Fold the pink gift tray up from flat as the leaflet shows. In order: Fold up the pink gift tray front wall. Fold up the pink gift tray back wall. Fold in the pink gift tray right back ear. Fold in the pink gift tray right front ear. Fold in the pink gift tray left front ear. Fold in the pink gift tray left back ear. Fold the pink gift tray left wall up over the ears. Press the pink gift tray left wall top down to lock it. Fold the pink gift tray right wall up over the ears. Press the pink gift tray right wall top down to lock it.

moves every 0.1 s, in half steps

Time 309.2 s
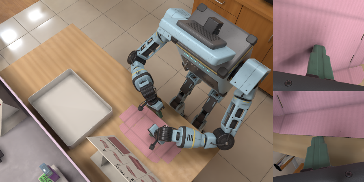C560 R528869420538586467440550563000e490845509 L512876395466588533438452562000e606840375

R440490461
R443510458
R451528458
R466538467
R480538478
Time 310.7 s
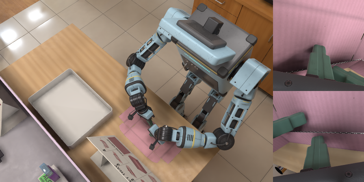C560 R513873408538586467440550563000e488842501 L512876395466588533438452562000e606840375

R457438461 L509514508
R444454440497500503500 L517512520
R435484429497500503500 L526512528
R432506426497500503500 L532514531
R435530429497500503500 L532514531
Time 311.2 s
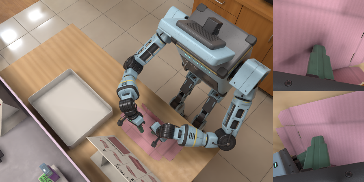C560 R500864394536587465440550562000e486832487 L515876399466588533438453562000e610841375

R445554436497500503500 L530514529
R461560454497500503500 L524518521
R480548475497502503500 L514524511
R491534492496502504500 L507526507
R499528499
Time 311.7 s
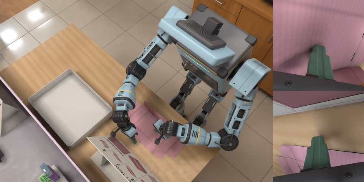C560 R489877382534586463438550561000e490828477 L519876403465588533438452562000e613843375

R499518499 L506524506
hold
hold
L503524506
L501526504
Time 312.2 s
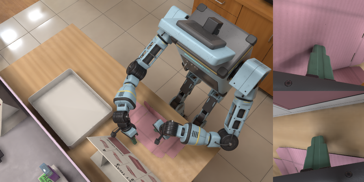C560 R489878382533586462438550561000e491829477 L519876403465588533438452562000e613843375

hold
hold
R514504514500498500500
R527504526500496500500e499530533
R523502522500496500500
R511502511
